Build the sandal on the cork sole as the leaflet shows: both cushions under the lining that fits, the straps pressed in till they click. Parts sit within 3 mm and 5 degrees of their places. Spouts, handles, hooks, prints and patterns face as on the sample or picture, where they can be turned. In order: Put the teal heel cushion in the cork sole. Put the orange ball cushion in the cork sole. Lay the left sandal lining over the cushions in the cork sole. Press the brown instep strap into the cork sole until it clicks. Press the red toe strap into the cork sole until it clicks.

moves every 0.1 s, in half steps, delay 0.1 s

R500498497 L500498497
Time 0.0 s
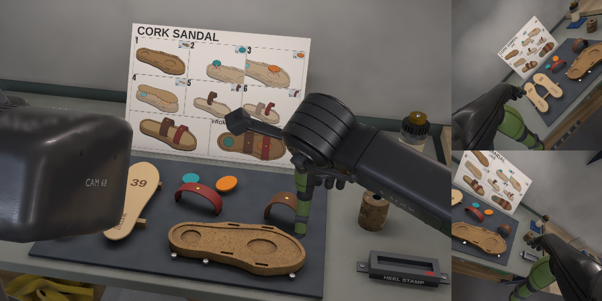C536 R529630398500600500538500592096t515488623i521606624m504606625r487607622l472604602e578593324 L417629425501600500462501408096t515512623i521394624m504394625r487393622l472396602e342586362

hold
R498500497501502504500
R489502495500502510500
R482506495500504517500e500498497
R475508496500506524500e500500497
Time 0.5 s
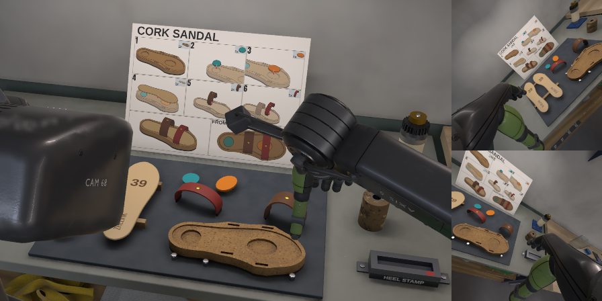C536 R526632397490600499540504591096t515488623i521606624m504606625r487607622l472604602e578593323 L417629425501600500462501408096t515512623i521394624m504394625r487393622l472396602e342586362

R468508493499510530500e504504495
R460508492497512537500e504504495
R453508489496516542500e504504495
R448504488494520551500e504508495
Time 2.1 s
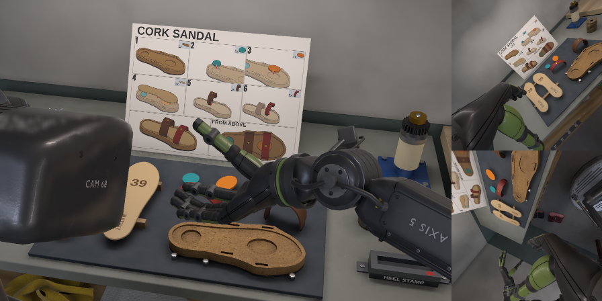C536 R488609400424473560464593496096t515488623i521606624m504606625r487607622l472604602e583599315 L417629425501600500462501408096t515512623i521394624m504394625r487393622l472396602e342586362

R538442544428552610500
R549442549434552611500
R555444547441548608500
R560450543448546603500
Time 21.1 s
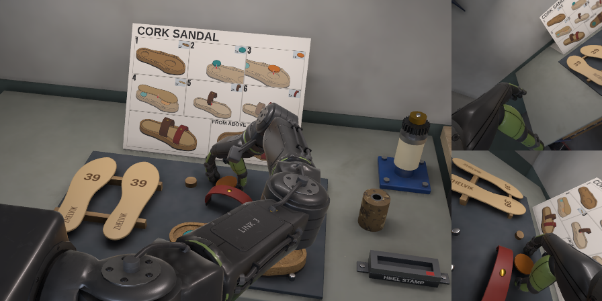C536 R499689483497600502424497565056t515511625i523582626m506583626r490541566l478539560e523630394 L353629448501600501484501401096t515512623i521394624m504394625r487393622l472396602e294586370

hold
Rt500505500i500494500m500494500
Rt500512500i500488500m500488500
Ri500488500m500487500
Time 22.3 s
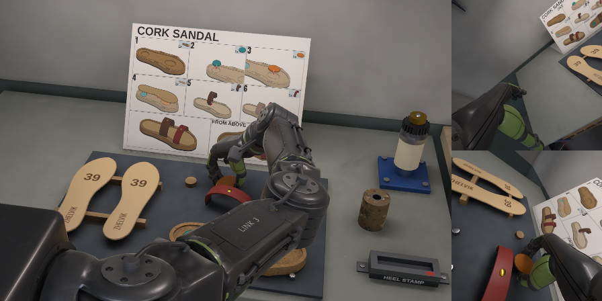C536 R499689483497600502424497565034t515521624i524570625m507570625r490541562l479539556e523630394 L354629448501600501484501401096t515512623i521394624m504394625r487393622l472396602e294586370

Ri499495499r500500497l500500498
Rr500501497l500500498
R500494497502502499500
R500482497r500501498l500501498
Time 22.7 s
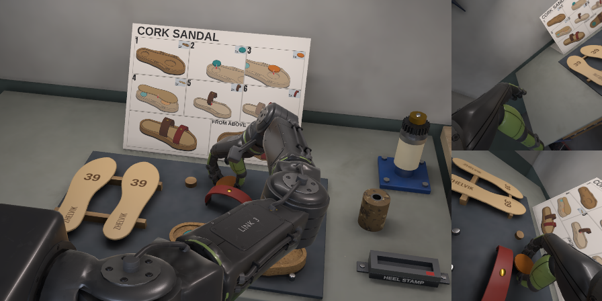C536 R499689483498600502424497565034t515521624i524570625m507570626r490541559l479539554e523630394 L353629448501600501484501401096t515512623i521394624m504394625r487393622l472396602e294586370

R502468496501504502500
R503450490501506502500
R507438483500508500500
R511444470500512500500
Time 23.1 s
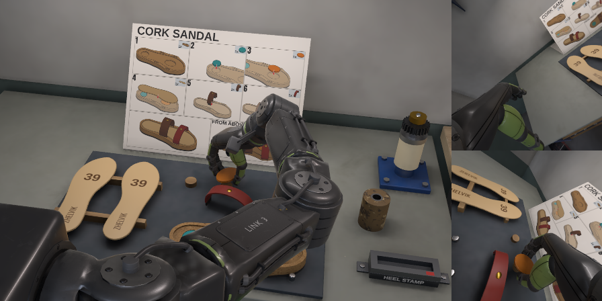C536 R500679481498600503427496568034t515521624i524570625m507570626r490542558l478540552e529626390 L353629448501600501484501401096t515512623i521394624m504394625r487393622l472396602e294586370

R514456461500516500500
R514472461498524501500
R512484462498532501500
R515494455500534500500
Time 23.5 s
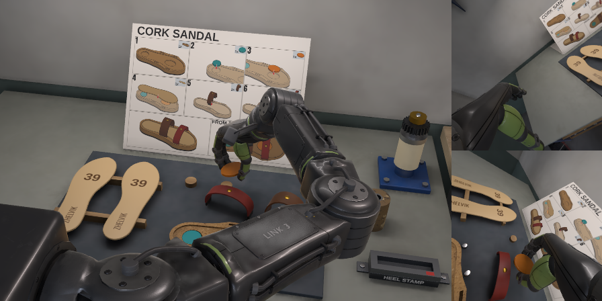C536 R503673473498600503440497580034t515521624i524570625m507570626r490542558l478540552e539622380 L354629448501600501484501401096t515512623i521394624m504394625r487393622l472396602e294586370

R518498446500534500500
R521502439498536501500
R522502433500536503500
R522504431501536502500e531484436
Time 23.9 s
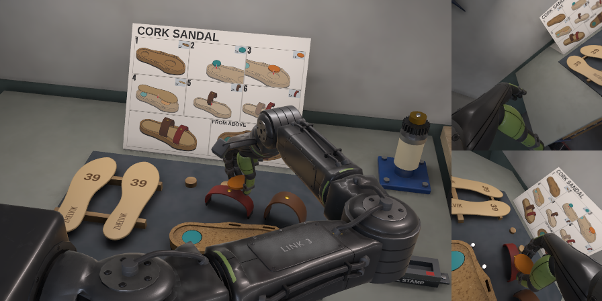C536 R508674458499600504467496594034t515521624i524570625m507570626r490542558l478540552e548619366 L354629448501600501484501401096t515512623i521394624m504394625r487393622l472396602e294586370

R522504433500536500500
R522504433498536501500
R522506431498536501500
R522504433500536500500
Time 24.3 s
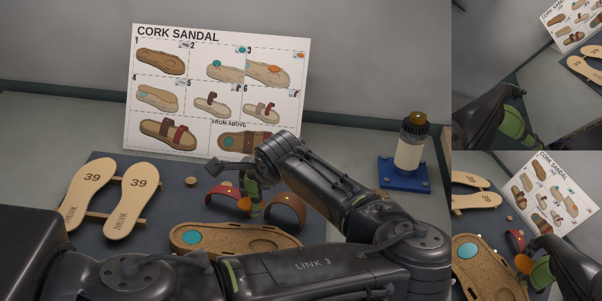C536 R512675445499600504490496599034t515521624i524570625m507570626r490542558l478540552e553617353 L354629448501600501484501401096t515512623i521394624m504394625r487393622l472396602e294586370

R519504440500534500500
R515512452498530501500
R512522465498524501500
R507528478499516498500
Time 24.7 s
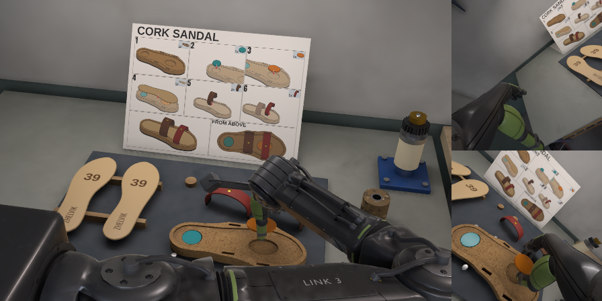C536 R516679434500600504514497599034t515521624i524570625m507570626r490542558l478540552e554617344 L354629448501600501484501401096t515512623i521394624m504394625r487393622l472396602e295585370

R504528488499508498500
R499518496
hold
R500498500500500500500
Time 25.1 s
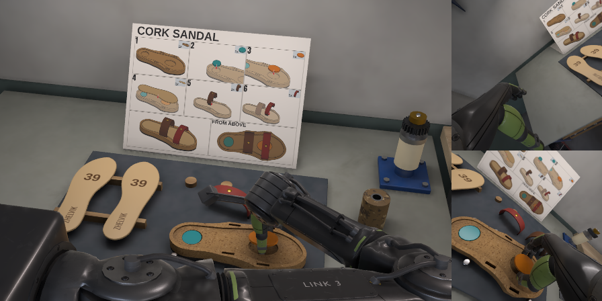C536 R516682434500600503516497599034t515521624i524570625m507570626r490542558l478540552e554618344 L354629448501600501484501401096t515512623i521394624m504394625r487393622l472396602e295585370

hold
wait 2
R500502500
R500506500498500501500
R500510497
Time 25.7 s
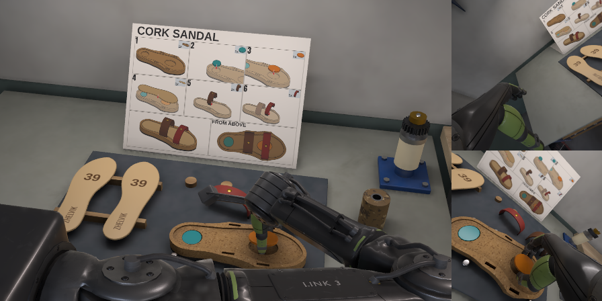C536 R516683434500600502516498599034t515521624i524570625m507570626r490542558l478540552e554618345 L354629448501600501484501401096t515512623i521394624m504394625r487393622l472396602e294585370

R500510497
hold
hold
hold
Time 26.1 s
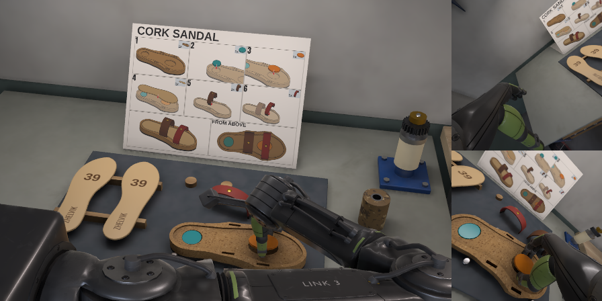C536 R517684434500600502516498599034t515521624i524570625m507570626r490542558l478540552e554619345 L354629448501600501484501401096t515512623i521394624m504394625r487393622l472396602e294585370

Rt500504500i500498500m500498500
Rt500501500i500499500m500499500
Rt500498500i500502500m500502500
Rt500496500i500504500m500504500
Ri500504500m500504500
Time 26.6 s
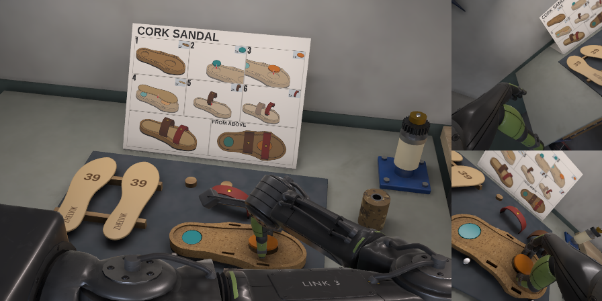C536 R517684434500600502516498599039t515518624i524572626m507572626r490542558l478540552e554619345 L354629448501600501484501401096t515512623i521394624m504394625r487393622l472396602e294585370

Rt500498500i500504500m500505500r500500501l500500501
Rt500501500r500498503
Rt500501500r500499506l501499505
hold
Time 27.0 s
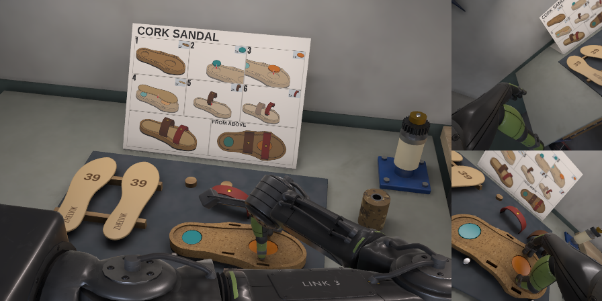C536 R517684434500600502516498599044t515517624i524576626m507577626r490540561l478540554e554619345 L354629448501600501484501401096t515512623i521394624m504394625r487393622l472396602e294585370

Rr500500504l500500503
Rm500499499l500500502
Rr500500502l500500502
hold
R500492500500498500500t500489500i500512500m500512500
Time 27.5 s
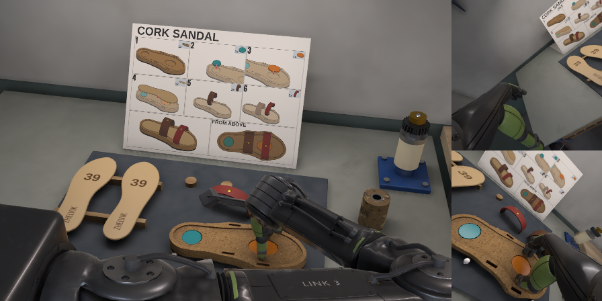C536 R517684434500600502516498599044t515517624i524576626m507576625r490540566l479539559e554619345 L354629448501600501484501401096t515512623i521394624m504394625r487393622l472396602e294585370

R500478500t500484500i500516500m500517500
R492470503500494500500
R479470508500486500500
R462478515500478500500
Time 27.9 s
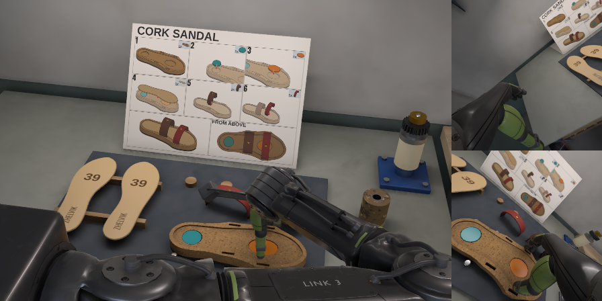C536 R513679435500600502508498600075t515502624i524591626m507592625r490540566l479539559e554618346 L354629448501600501484501401096t515512623i521394624m504394625r487393622l472396602e295585370

R446490524500472500500
R435496529500468500500e491504546
R429498531500466500500e486502554
R427498532500464500500
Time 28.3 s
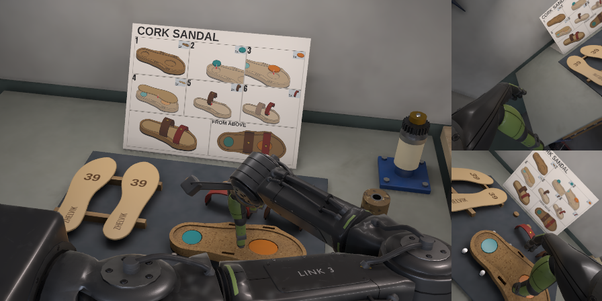C536 R501678441499600502487498599076t515501624i524592626m507593625r490540566l479539559e552618355 L354629448501600501484501401096t515512623i521394624m504394625r487393622l472396602e295585370

R429500531500464500500
R429498531501466502500
R429498531501466502500
R429498531500464500500
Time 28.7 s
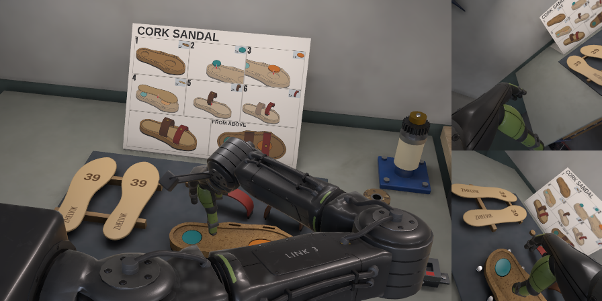C536 R485678448499600502461498592076t515501624i524592626m507593625r490540566l479539559e547620368 L354629448501600501484501401096t515512623i521394624m504394625r487393622l472396602e294585370

R428498529500464500500e467500560
R428498529500466500500e462498561
R429496531502466499500
R429496531503464500500
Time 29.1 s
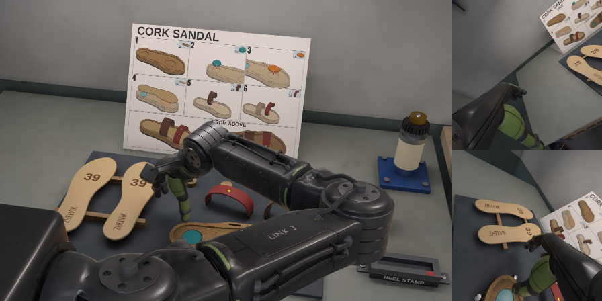C536 R467678455499600501435498576076t515501624i524592626m507593625r490540566l479539559e538621382 L353629448501600501484501401096t515512623i521394624m504394625r487393622l472396602e294586370

R429498531501464502500
R429500531500466500500
R429498531500464500500
R430498530500464500500
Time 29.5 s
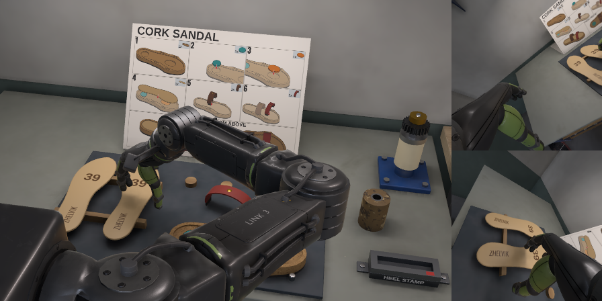C536 R453678462499600501419499558076t515501624i524592626m507593625r490540566l479539559e526623394 L353629448501600501484501401096t515512623i521394624m504394625r487393622l472396602e294586370

R430498530500464500500
R430498530500466500500e420504549
R430498530502466499500
R432496528503466500500
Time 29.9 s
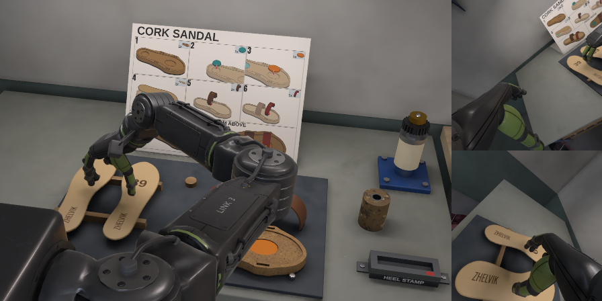C536 R437678469499600500406499535076t515501624i524592626m507593625r490540566l479539559e508625404 L353629448501600501484501401096t515512623i521394624m504394625r487393622l472396602e294586370

R435496526501468502500
R447498522500472500500
R460498516502478499500
R477498509503488500500
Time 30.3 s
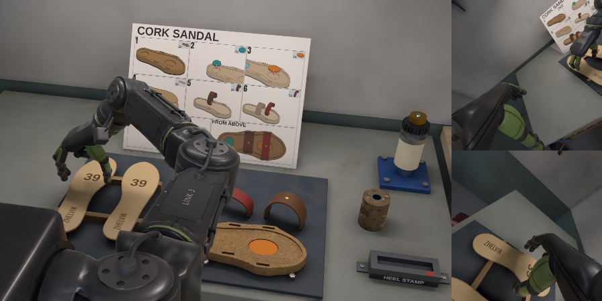C536 R423678474499600500401499513076t515501624i524592626m507593625r490540566l479539559e489625410 L353629448501600501484501401096t515512623i521394624m504394625r487393622l472396602e294585370

hold
R502498499500500500500
hold
hold
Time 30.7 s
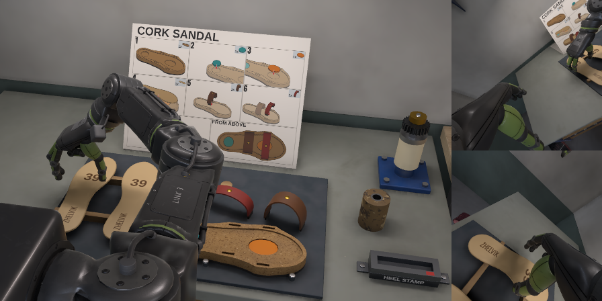C536 R423678475499600500401499512076t515501624i524592626m507593625r490540566l479539559e486625410 L354629448501600501484501401096t515512623i521394624m504394625r487393622l472396602e295585370

hold
R502504496
R502510496
R502518496
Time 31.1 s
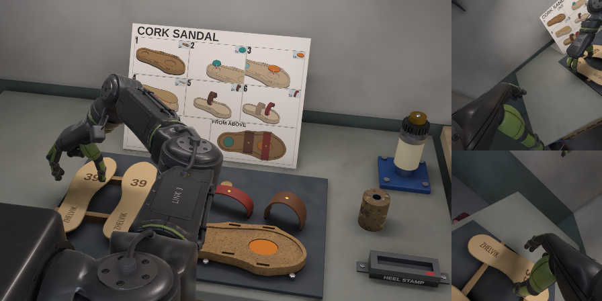C536 R423680475499600500401499513076t515501624i524592626m507593625r490540566l479539559e486626410 L353629448501600501484501401096t515512623i521394624m504394625r487393622l472396602e294585370

R500524497500502500500
R500526497
R502522496
R502516496
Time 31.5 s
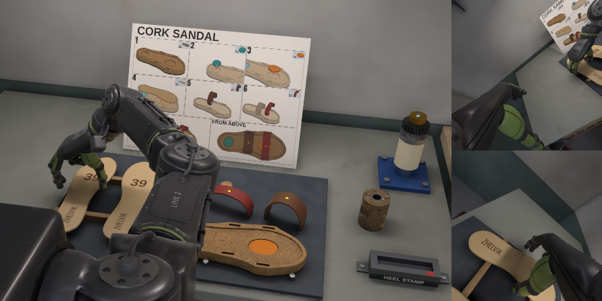C536 R423686474499600500401499513076t515501624i524592626m507593625r490540566l479539559e485629410 L353629448501600501484501401096t515512623i521394624m504394625r487393622l472396602e294585370

R502510499
R500506497
hold
hold
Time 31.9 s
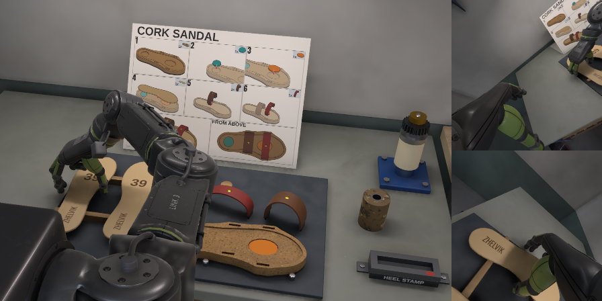C536 R423687474499600500401499513076t515501624i524592626m507593625r490540566l479539559e484630409 L353629448501600501484501401096t515512623i521394624m504394625r487393622l472396602e294585370

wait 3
R503496498
hold
R502496496
hold
hold
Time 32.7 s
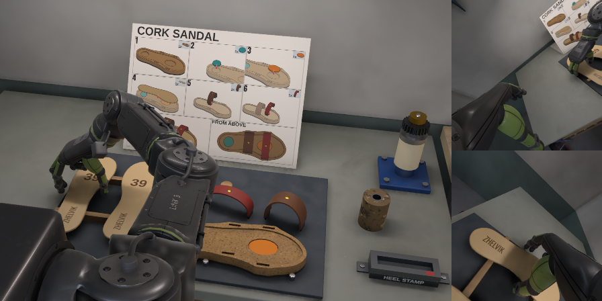C536 R423687474499600500401499513076t515501624i524592626m507593625r490540566l479539559e485630409 L353629448501600501484501401096t515512623i521394624m504394625r487393622l472396602e295585370

Rt500506500i500495500m500494500
Rt500512500i500489500m500488500
Rt500512500i500489500m500488500
Rt500511500i500489500m500488500
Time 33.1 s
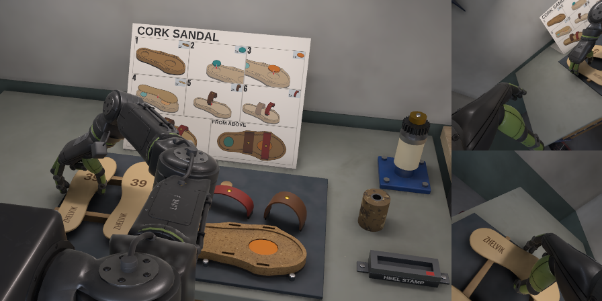C536 R423687474499600500401499513060t515508624i524582626m507584625r490540566l479539559e485630409 L353629448501600501484501401096t515512623i521394624m504394625r487393622l472396602e295585370

Rt500501500i499500500m499500500
Rt500505500i499500500m499499500r500500499l500500499
Rt500508500r500500497l500500497
Ri500498500m500497500
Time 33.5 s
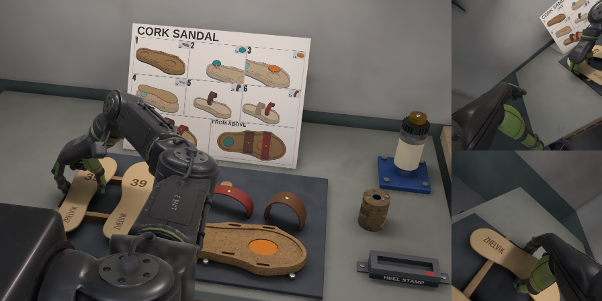C536 R423687474499600500401499513059t515510625i523583626m506584626r490540564l478539557e485630409 L353629448501600501484501401096t515512623i521394624m504394625r487393622l472396602e295585370

Ri500497499m500496499r500500497
Ri500496499r500500497l501501498
Rl501501498
R502496496i500497500r500500497l501501498
R502484496500502500500
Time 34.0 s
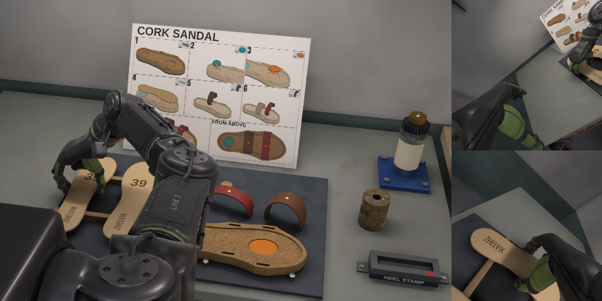C536 R423687474499600500401499513057t515510625i524581625m506583625r490540561l479540555e485630409 L353629448501600501484501401096t515512623i521394624m504394625r487393622l472396602e295585370

R505468497500504500500r500501498l500501498
R517456493502506499500e534474500
R528450488502510499500e554468496
R533464484502520499500e560478492
